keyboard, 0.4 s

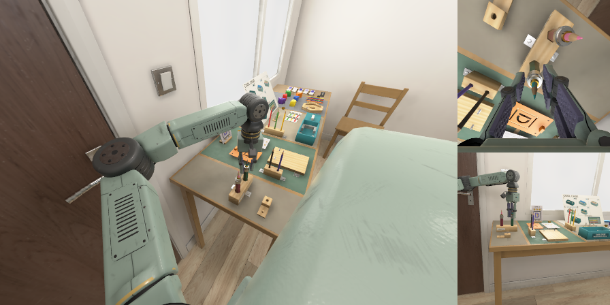R 72 436 447, 0 100 0, -100 0 -1, 28. Base. Camera 552, 0 63 77, 100 0 0

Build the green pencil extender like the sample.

> q48
